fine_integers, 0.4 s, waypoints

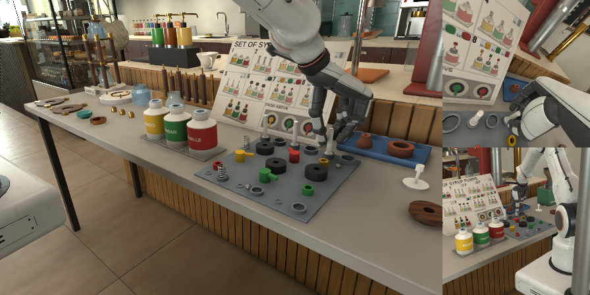R 704 -397 59, 0 0 -100, 81 -58 0, 19, tips 21 46 176, 34 87 178, 9 87 178, -14 57 93, -30 55 85. Base. Camera 19 -576 338, 73 55 -41, 59 -81 -4
70356,-39747,5916,27914,14346,-24,1897,2122,4636,17630,3379,8662,17805,874,8664,17786,-1425,5676,9325,-3010,5533,8453,0,0,0

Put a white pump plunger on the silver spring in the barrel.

70398,-39716,5826,27900,14335,-21,1142,2122,5036,17630,3379,8162,17805,874,8164,17786,-1443,5697,9339,-2961,5517,8441,1,2,0
